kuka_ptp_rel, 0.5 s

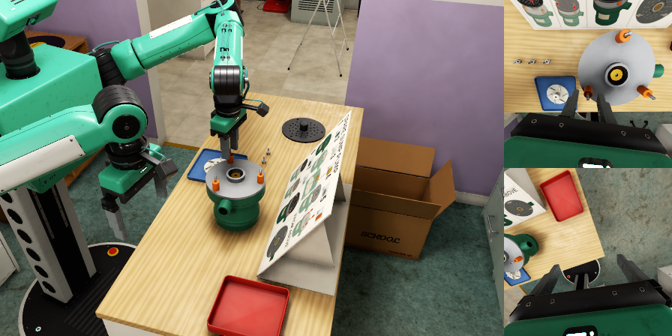R joints 120 40 -96 92 -67 102 -127, 585 -217 319, 0 0 -100, 0 -100 0, 110. L joints 116 40 -106 106 109 -87 62, 549 177 188, 0 1 -100, -1 -100 -1, 36. Torso joints 603. Base. Camera 1014 -631 873, -34 70 -63, 90 45 1

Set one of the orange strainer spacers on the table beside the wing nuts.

R: PTP_REL {A1 0.01, A2 0.02, A3 0.00, A4 0.05, A5 0.00, A6 -0.01, A7 0.02}
L: PTP_REL {A1 -1.86, A2 0.26, A3 -0.61, A4 0.92, A5 -1.95, A6 1.58, A7 0.62}
